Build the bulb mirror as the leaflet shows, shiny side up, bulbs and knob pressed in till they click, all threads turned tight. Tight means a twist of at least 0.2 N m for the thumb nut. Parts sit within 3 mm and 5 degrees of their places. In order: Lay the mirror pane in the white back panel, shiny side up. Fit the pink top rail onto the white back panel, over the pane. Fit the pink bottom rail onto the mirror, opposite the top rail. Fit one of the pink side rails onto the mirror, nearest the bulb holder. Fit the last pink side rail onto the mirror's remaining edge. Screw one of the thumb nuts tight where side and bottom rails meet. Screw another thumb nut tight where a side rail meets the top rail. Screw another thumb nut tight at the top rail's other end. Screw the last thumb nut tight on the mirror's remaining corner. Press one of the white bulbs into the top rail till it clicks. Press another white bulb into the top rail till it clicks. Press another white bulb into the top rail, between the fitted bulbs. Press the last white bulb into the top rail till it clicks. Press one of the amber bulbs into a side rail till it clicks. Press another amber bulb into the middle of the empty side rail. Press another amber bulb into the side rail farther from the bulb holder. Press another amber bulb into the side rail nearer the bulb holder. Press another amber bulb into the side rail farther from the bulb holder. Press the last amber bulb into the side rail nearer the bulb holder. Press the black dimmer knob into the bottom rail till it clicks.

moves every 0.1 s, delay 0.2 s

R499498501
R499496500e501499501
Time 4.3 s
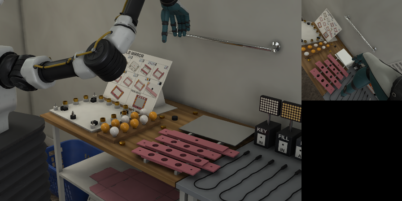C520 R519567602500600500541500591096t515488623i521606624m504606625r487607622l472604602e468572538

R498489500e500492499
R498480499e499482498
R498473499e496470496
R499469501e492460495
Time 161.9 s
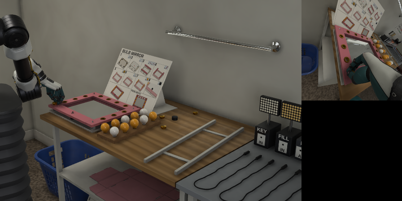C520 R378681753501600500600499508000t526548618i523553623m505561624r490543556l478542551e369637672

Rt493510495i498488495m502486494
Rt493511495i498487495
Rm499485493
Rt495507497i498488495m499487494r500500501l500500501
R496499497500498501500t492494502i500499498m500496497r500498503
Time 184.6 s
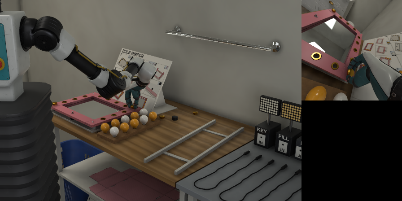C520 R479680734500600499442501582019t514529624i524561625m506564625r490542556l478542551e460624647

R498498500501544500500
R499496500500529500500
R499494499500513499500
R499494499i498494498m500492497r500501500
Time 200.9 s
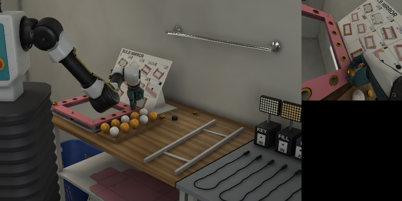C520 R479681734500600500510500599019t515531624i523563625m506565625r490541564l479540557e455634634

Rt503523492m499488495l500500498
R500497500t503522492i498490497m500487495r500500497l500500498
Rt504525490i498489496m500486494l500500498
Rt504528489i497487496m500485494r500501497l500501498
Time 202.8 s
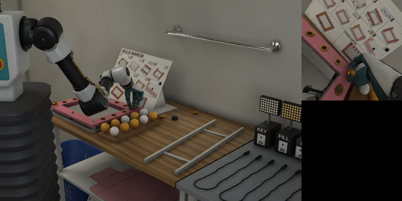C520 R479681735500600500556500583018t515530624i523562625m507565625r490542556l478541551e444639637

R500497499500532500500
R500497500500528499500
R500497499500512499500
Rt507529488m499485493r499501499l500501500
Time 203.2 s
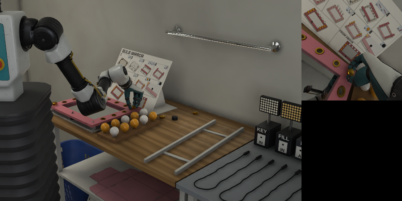C520 R479681735500600500572500570018t514531624i524562625m507565625r490542556l478541551e440640640

hold
hold
R500498499500522500500
R500498499500544500500
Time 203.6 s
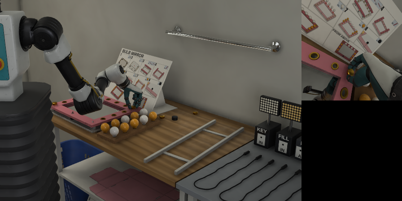C520 R479681735500600500579500561018t515530624i524562625m507565625r490543556l478542551e437641642

R499497499500556500500
R499497499499553499500
R500496498499535499500
Rt506527489i498489496m498482493
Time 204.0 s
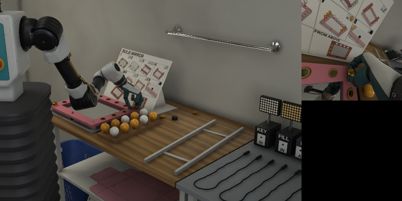C520 R479681735499600501598500519018t514531624i524562625m507565625r490543556l478542551e430638653

Rt499522491m498481491
Rt494513494i499492497m499485494
hold
Rt493512495i499491497m500487495
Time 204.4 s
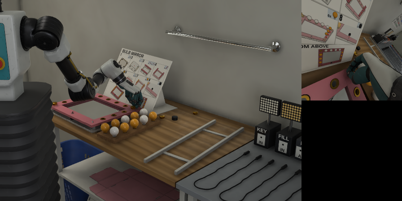C520 R480680736501600501599499488000t525547619i522557623m506562624r490543556l478542551e428634661

R494502498500500501500t494508497i499491497m499490496
Rt495506498m499491496
Rt496507497m499490496r500500501
R494504498t496508496i499489496
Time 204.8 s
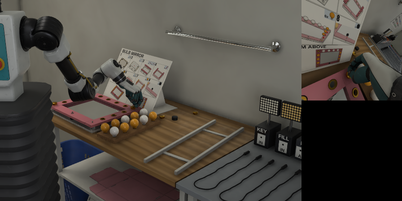C520 R480679735502600501599498487000t522551618i523558624m506559624r490543556l478542551e428634661

Rt496505498i499491497m500492497l501499501
R494504498499498502500t494492503i500500499m500500499r500498503l501498503
R494504499499495502500t493477506i500509501m500509501r500498506l501497504
R494504499500490502500t493471506i500512500m500512501r500499505l501498507
R494504498500478502500t492467507i500510501m500513502r500500503l500499505
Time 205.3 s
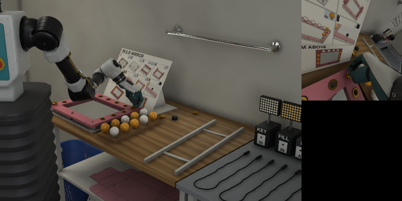C520 R480679735502600500599498487000t522551618i523559625m506559624r490542557l478541552e428634661

R495506497499461502500t494467505m500506500r500500502
R496507497499449501500t495469504m500502500r500500502l500500502
R497507496499444501500t496475503r500500502
R499499499501443500500t501501501r500500502
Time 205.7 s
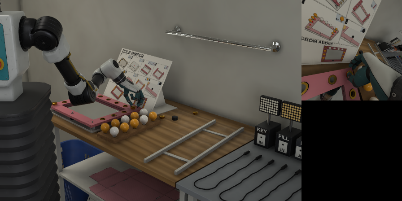C520 R480678736501600500599499516024t516532622i523571626m506572625r490541563l478539558e430637654

R498498499501442500500t502510500r500500502
R497498499501443501500t502512500
R497497499501446501500
R497497500501454501500
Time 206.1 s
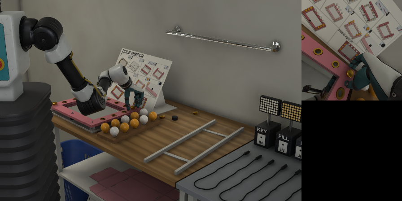C520 R479681735501600499553500585039t514518625i523571626m506572625r490541565l478539560e447638636

R497497500502472500500
hold
hold
hold
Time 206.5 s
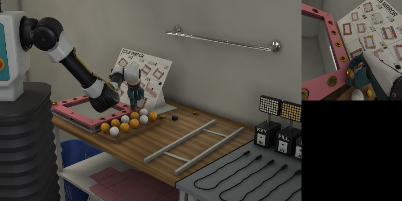C520 R479680735501600500505500600035t515522625i523571626m506572625r490541566l478539560e455633634

hold
R498498500
hold
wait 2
R499498498t500506500i500494500m500495501
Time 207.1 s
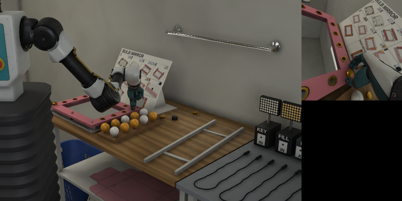C520 R479680735500600501504499600035t515522625i523571626m506572625r490541566l478539560e455633634

R498499497499500500500
R498499497t500506500i500494500m500495500
R498499498500500500500t500506500i500494500m500494500
R499498499t500506500i500494500m500494500
Rt500500499i500494499m500499499
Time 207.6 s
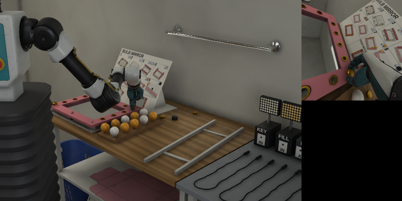C520 R479680734500600500504500600023t515528625i524565626m506567626r490541566l478539560e456633633

Rt501508498m500496498
R499499499500501500500t502520494i499492497m500491496r500500498l501501498
R499498499500503500500t503528490i498488496m499487495r500500497l501500497
R499498499500506500500t502523492i498490496m499489495
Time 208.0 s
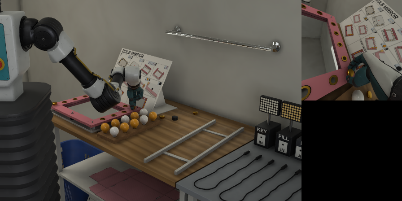C520 R479680734500600500504500600020t515528625i524562626m506565626r490541566l479539560e456633633

R499498500500514500500i498489496m499488495r500500497l501500497
R500497500500521500500t503523492m500487495r500500497
R500497500500516499500t504526490i497488496m500485494l501500497
R501497500500507499500t505529489i497488496m500484493r500500497l500500498
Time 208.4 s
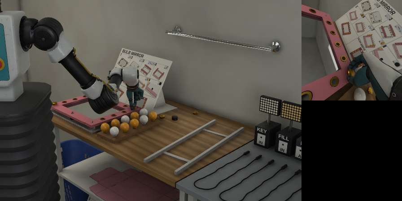C520 R478681734500600500517500598018t514530624i524561625m506565626r490541562l479539556e454635633

Rt506530488i497487495m499483492l500500498
R501497499r500501497l500500498
Rl500501498
hold
hold
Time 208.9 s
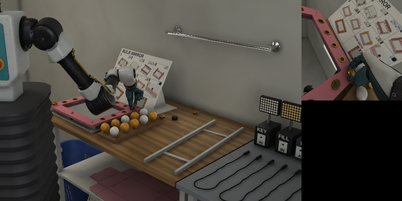C520 R478681734500600500527500596017t514531624i524560625m507566626r490541558l479539553e451636633

R501497499500518499500r500501499l500501499
R501497499500533499500
R501497499500528499500
Rt502527489i497490497m499481492r499501499l500501499
Rt498523490m499479491
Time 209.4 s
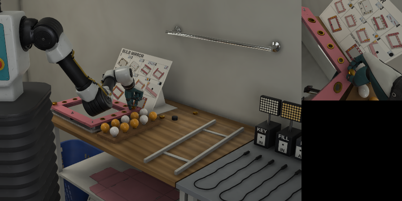C520 R478681734499600500547500588014t517533624i524558624m506566626r490542557l478541551e446639635

Rt495516493i498491497m499483493
hold
Ri499489495m499484493
Rt494515493i499488496m499483493
